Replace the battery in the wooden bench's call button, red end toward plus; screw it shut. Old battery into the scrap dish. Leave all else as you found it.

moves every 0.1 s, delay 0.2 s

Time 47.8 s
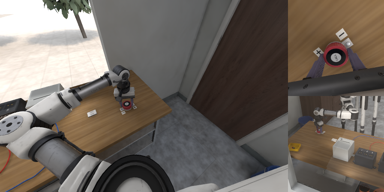C545 R472623350499600500400499509057e414570282

R499502501500554499500e498510499
R499502500500555499500
R499502500500555499500e499507499
R499502501500555499500
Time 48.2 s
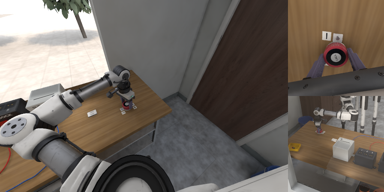C545 R472623350499600500436499577057e413574282

R499502501500555499500
R499502501500554499500e500509501
R499502501500554499500
R499502501499555499500e500506501
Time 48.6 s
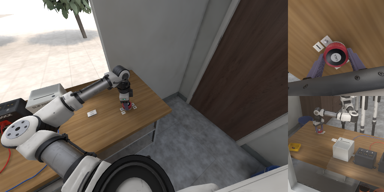C545 R472624350499600501519500598057e413578282

R499502501499555499500
R499502501500554500500e500504500
R499502501500554500500
R499502501500555500500e501505502
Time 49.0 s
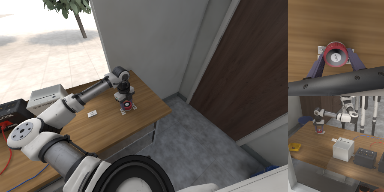C545 R472622350500600500583500555057e413578283

R499502501500555500500
R499502501501554500500e500504500
R499502501501551500500
R499502501500533500500
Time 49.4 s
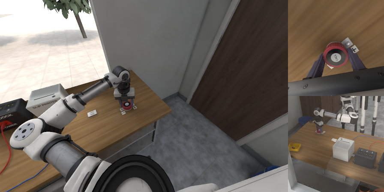C545 R472624350500600500598500480057e413582283

hold
hold
hold
R499502501500500500511
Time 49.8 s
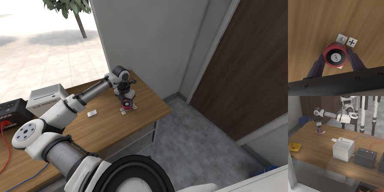C545 R472623350500600500592500462057e414582284

hold
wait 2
R500500500
hold
R500499500500489500500e499483497
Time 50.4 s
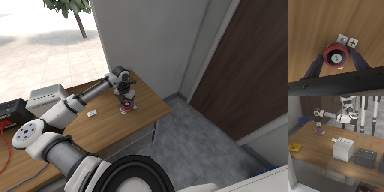C545 R472624350500600500592500462068e414583283

R500499500500468500500e499475496
R500499500500453500500
R500500500500448500500e500491498
R500499500500447500500
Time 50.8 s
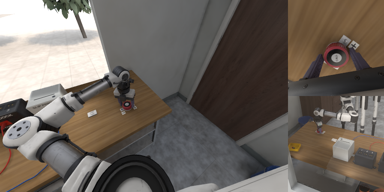C545 R472624350500600500600500510068e413576282

R500499500500446500500e500491498
R500500500500446500500
R499500500499447500500e500490498
R500500500499447500500
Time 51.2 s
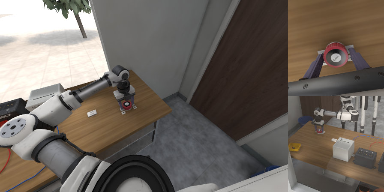C545 R472623350500600500564500577068e413573282

R500500500500447500500
R500501500500447501500e501491499
R500500500500447501500
R500499500500447500500e501489498
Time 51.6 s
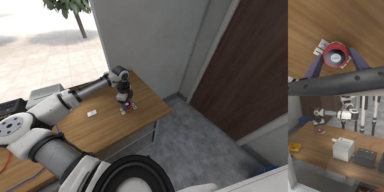C545 R472623350500600500491500600068e414569281

R500500500499447500500
R500500500499446500500
R500500500500447500500
R500500500500447500500
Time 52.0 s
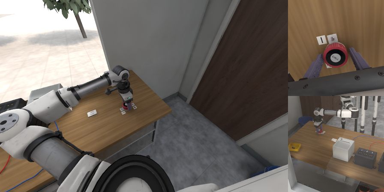C545 R472623350500600500424500564068e414565281

R500500500500447500500
R500500500500447500500
R500500500499447500500e502487498
R500500500499458500500
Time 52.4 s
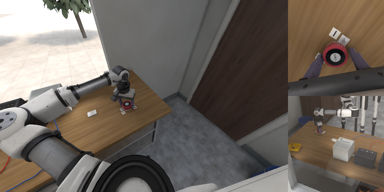C545 R472623350500600500400500502068e414563280

R500500500500479500500
hold
hold
R500500500500500500477
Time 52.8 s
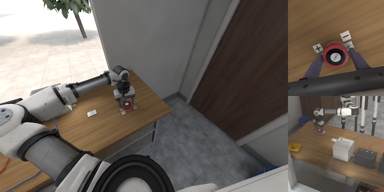C545 R472623350500600500406500465068e415560280

hold
hold
hold
hold
hold
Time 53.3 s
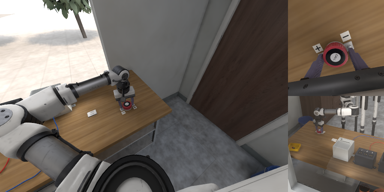C545 R472623350500600500406500465057e415560280

R500500500500512500500
R500500500500533500500
R500500500500547500500e498511502
R499500500500552500500
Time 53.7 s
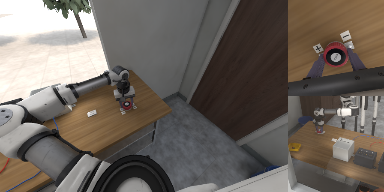C545 R472623350500600500401500486057e414562280

R499500500501553500500e498509500
R499500500501553500500
R499500500500553500500e498509500
R499500500500553500500
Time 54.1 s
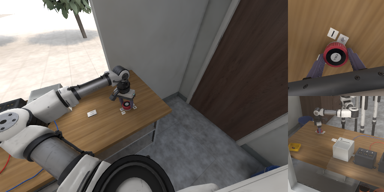C545 R473624350500600500414500550057e414567281

R499500500501553499500e499509500
R499500500501554499500
R499500500500554500500e499509501
R499500501500553500500e500507502
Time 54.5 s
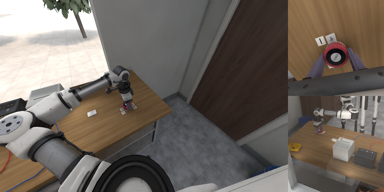C545 R473624350500600500474500597057e413571281

R498500501501553500500
R498500501501553500500e500507501
R499500501501553500500
R499500501501553499500e499506499
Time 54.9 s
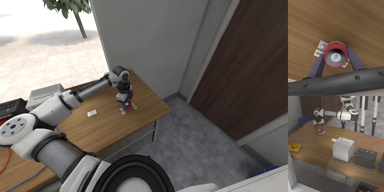C545 R473624350500600500550500587057e413574282

R499500501501553499500
R499500501501553499500e500506500
R499500502501553499500
R499500502501553499500e499506499
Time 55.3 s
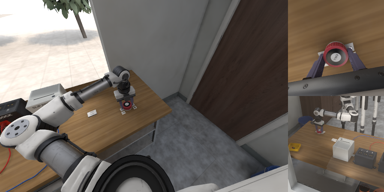C545 R472624350499600499598501518057e413577283

R499500502501542499500
R500500502501521499500
hold
R500500501500500499500
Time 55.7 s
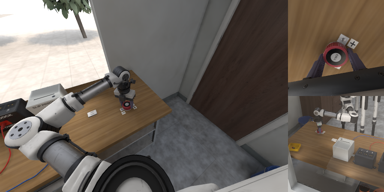C545 R472624350499600500592501461057e413579283

hold
hold
R500500502500500499510
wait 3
R500500501500499499500
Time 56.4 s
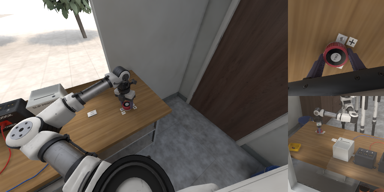C545 R472624350499600500592501461064e413579283

hold
R500499499500487500500
R500500499500465500500e500496499
R500500500500449500500
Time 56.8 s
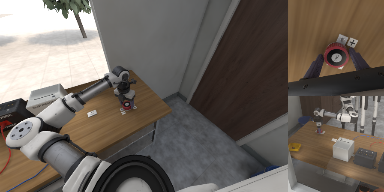C545 R472624350500600500597500474067e413579283

R500500500500444500500e501492500
R500500500500443500500
R500500500500443500500e499492497
R500500500500443500500
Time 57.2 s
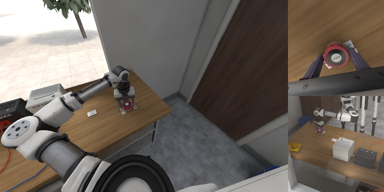C545 R472623350500600500590500543067e413576282

R500500500499443500500e500492499
R500500500499443500500
R500500500500443500500e500491498
R500500500500443500500
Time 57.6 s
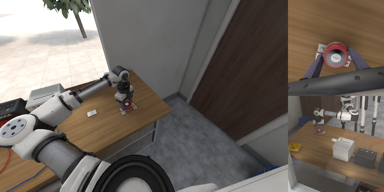C545 R472624350500600500518500598067e413573282

R500500500500443500500e501488498
R500500500499443500500
R500500500499443500500
R500500500499442500500e501490499
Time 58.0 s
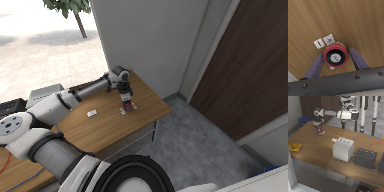C545 R472623350500600500439500580067e413568281

R500500500500442501500
R500500500500455501500
R500500500500478500500
hold
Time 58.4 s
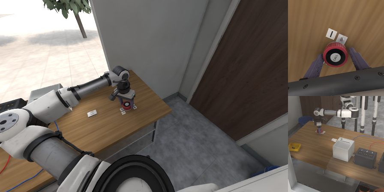C545 R472624350500600500402500521067e414565281

hold
R500500500500500500477
hold
hold
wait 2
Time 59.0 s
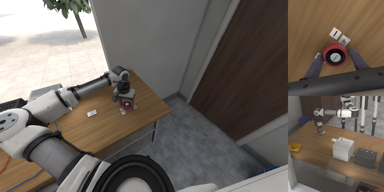C545 R472624350500600500402500519066e414565281

hold
R499500500500513500500e500498499
R499500500500535500500
R499500500500550500500e498509500
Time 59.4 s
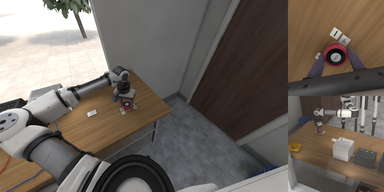C545 R472624350500600500403500526057e414565281

R499500500500556500500
R499500500500557500500e499511502
R499500500501557500500e499508500
R499500500501556499500
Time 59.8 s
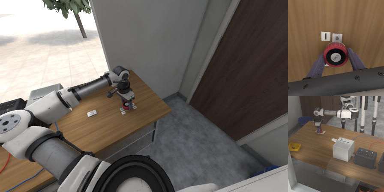C545 R473624350500600500440500580057e414569281

R499500500500556499500e498509499
R499500501500557500500
R499500501501557500500e499507500
R499500501501557499500
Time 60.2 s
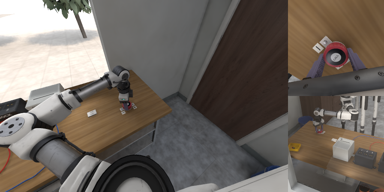C545 R473624350500600500518500598057e413573282

R499500501501557499500e499506499
R499500501501557499500
R499500501501556499500
R499500501501552499500e499508499
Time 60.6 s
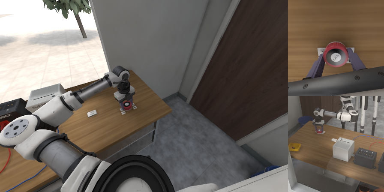C545 R472624350499600499590501544057e413575282

R499500501501545499500
R499500501501537499500
R500500501500531499500e499503499
R500500501500522499500
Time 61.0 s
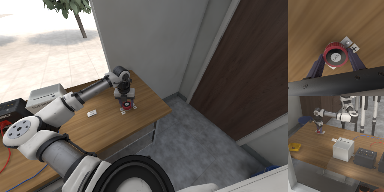C545 R472624350499600500598501480057e413578283

R499500499500512499500
hold
hold
R499500500500503500518
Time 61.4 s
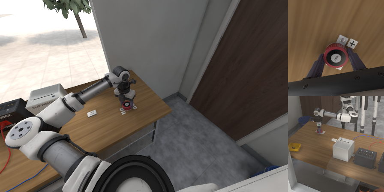C545 R473624350500600500593500464057e413579282

hold
hold
hold
R500497500
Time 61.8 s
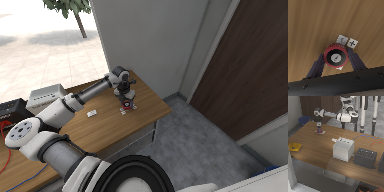C545 R472624350500600500593500462075e413579282

R500485500
R500472500501499500500
R500462501505496501500e501479498
R500460503511493502500e499475491
